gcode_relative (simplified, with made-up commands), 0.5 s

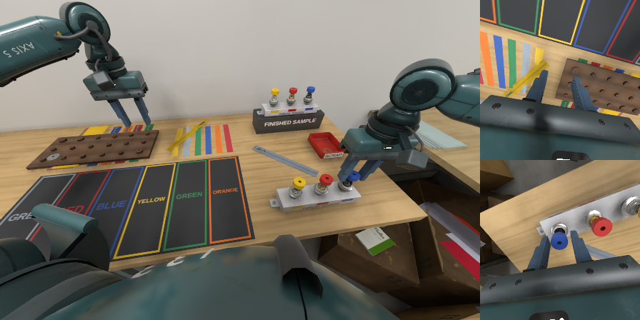R 417 -178 84, 0 -1 -100, -28 96 -1, 37. L 417 404 142, 1 -1 -100, -42 91 -1, 43. Base. Head 15 45. Camera 108 21 383, 68 18 -71, 26 -97 0

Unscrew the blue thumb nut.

T1 G91 G1 X-0.6 Y0.0 Z0.0 A0.3 B-0.9 C-56.1 S37.3
